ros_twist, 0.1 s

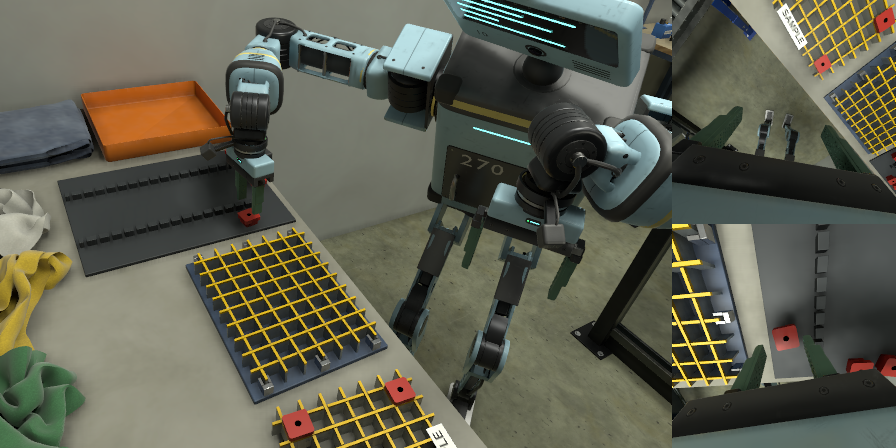R 369 -475 68, 2 0 -100, -45 -89 -1, 52. L 540 59 257, 0 0 -100, 0 -100 0, 110. Base. Camera 1146 19 730, -74 -28 -61, -42 90 10

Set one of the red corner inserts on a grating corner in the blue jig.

right_twist: {linear: {x: -0.009, y: -0.004, z: -0.045}, angular: {x: 0.01, y: 0.01, z: 0.05}}
right_gripper: {position: 0.052}
left_twist: {linear: {x: 0.000, y: 0.000, z: 0.000}, angular: {x: 0.00, y: 0.00, z: 0.00}}
left_gripper: {position: 0.110}
cmd_vel: {linear: {x: 0.000, y: 0.000}, angular: {z: 0.00}}
